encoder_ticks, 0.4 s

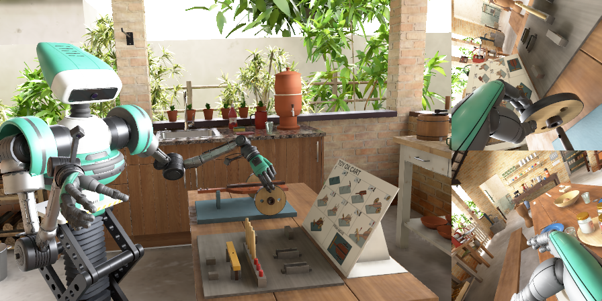R joints 16 7 9 137 -12 -75 86, 523 -327 351, 91 23 -34, 27 -96 8, 96, tips 15 -12 123, 21 106 124, 4 106 125, -13 107 122, -28 104 102. L joints -3 46 35 96 72 -73 -80, 453 547 142, 40 33 -86, -64 77 0, 9, tips 15 -35 124, 25 -58 126, 7 -59 125, -10 -43 56, -22 -42 51. Torso joints 286. Base. Camera 1150 -837 603, -54 82 -19, 84 54 -4
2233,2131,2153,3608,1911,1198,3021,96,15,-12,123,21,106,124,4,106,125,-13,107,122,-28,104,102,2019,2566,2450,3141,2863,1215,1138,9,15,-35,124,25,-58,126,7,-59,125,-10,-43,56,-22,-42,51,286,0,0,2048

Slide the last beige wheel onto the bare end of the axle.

2233,2131,2154,3608,1911,1198,3021,96,15,-12,123,21,106,124,4,106,125,-13,107,122,-28,104,102,2002,2552,2481,3144,2877,1211,1125,0,18,-56,116,22,-46,122,5,-50,122,-10,-43,56,-21,-41,52,286,0,0,2048
